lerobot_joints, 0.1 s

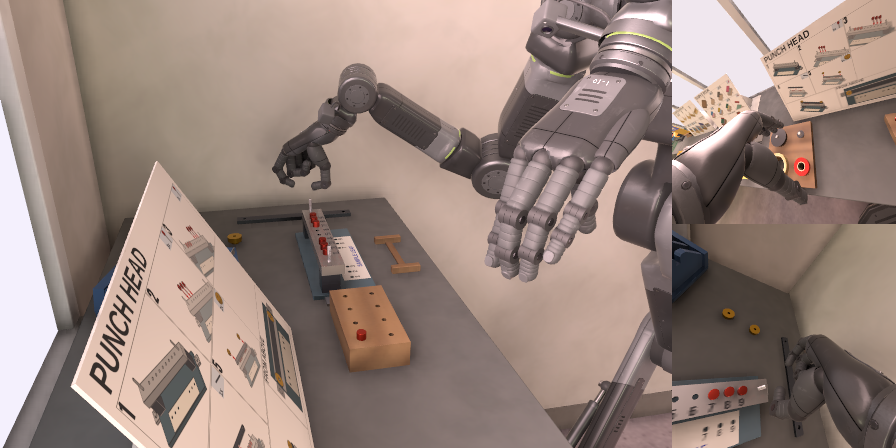R joints -8 25 46 114 13 -89 22, 276 -593 94, 1 1 -100, 55 -84 0, 20, tips 17 22 107, 17 71 108, 7 43 69, -10 40 60, -22 40 55. L joints 91 25 -86 120 56 -96 92, 413 25 259, 0 0 -100, -100 0 0, 96, tips 15 12 123, 21 -106 124, 4 -106 125, -13 -107 122, -28 -104 102. Torso joints 368. Base. Camera 810 281 462, -53 -75 -40, -82 58 -1
{"right_j1.pos": -8.4, "right_j2.pos": 25.0, "right_j3.pos": 45.8, "right_j4.pos": 114.3, "right_j5.pos": 13.1, "right_j6.pos": -89.1, "right_j7.pos": 22.4, "right_grip.pos": 21, "right_thumb_x.pos": 17.1, "right_thumb_y.pos": 21.6, "right_thumb_z.pos": 107.3, "right_index_x.pos": 17.0, "right_index_y.pos": 71.1, "right_index_z.pos": 107.7, "right_middle_x.pos": 6.7, "right_middle_y.pos": 43.0, "right_middle_z.pos": 69.2, "right_ring_x.pos": -9.8, "right_ring_y.pos": 40.5, "right_ring_z.pos": 60.3, "right_little_x.pos": -21.6, "right_little_y.pos": 39.8, "right_little_z.pos": 55.4, "left_j1.pos": 91.2, "left_j2.pos": 25.1, "left_j3.pos": -86.2, "left_j4.pos": 120.2, "left_j5.pos": 55.9, "left_j6.pos": -95.7, "left_j7.pos": 92.2, "left_grip.pos": 100, "left_thumb_x.pos": 15.0, "left_thumb_y.pos": 12.0, "left_thumb_z.pos": 123.1, "left_index_x.pos": 21.1, "left_index_y.pos": -105.6, "left_index_z.pos": 124.2, "left_middle_x.pos": 4.0, "left_middle_y.pos": -106.2, "left_middle_z.pos": 125.3, "left_ring_x.pos": -12.6, "left_ring_y.pos": -106.9, "left_ring_z.pos": 121.5, "left_little_x.pos": -28.2, "left_little_y.pos": -104.4, "left_little_z.pos": 102.2, "t1.pos": 368.4, "forward.pos": 0.0, "left.pos": 0.0, "turn_left.pos": 0.0}

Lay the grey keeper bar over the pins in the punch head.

{"right_j1.pos": -2.9, "right_j2.pos": 24.7, "right_j3.pos": 44.6, "right_j4.pos": 110.1, "right_j5.pos": -0.4, "right_j6.pos": -93.6, "right_j7.pos": 34.3, "right_grip.pos": 22, "right_thumb_x.pos": 16.7, "right_thumb_y.pos": 21.5, "right_thumb_z.pos": 106.1, "right_index_x.pos": 16.9, "right_index_y.pos": 71.8, "right_index_z.pos": 107.8, "right_middle_x.pos": 6.7, "right_middle_y.pos": 43.2, "right_middle_z.pos": 72.8, "right_ring_x.pos": -10.2, "right_ring_y.pos": 41.0, "right_ring_z.pos": 63.5, "right_little_x.pos": -21.6, "right_little_y.pos": 40.3, "right_little_z.pos": 56.7, "left_j1.pos": 91.2, "left_j2.pos": 25.1, "left_j3.pos": -86.2, "left_j4.pos": 120.2, "left_j5.pos": 55.9, "left_j6.pos": -95.7, "left_j7.pos": 92.2, "left_grip.pos": 100, "left_thumb_x.pos": 15.0, "left_thumb_y.pos": 11.9, "left_thumb_z.pos": 123.1, "left_index_x.pos": 21.1, "left_index_y.pos": -105.6, "left_index_z.pos": 124.2, "left_middle_x.pos": 4.0, "left_middle_y.pos": -106.2, "left_middle_z.pos": 125.3, "left_ring_x.pos": -12.6, "left_ring_y.pos": -106.9, "left_ring_z.pos": 121.5, "left_little_x.pos": -28.2, "left_little_y.pos": -104.3, "left_little_z.pos": 102.2, "t1.pos": 368.4, "forward.pos": 0.0, "left.pos": 0.0, "turn_left.pos": 0.0}
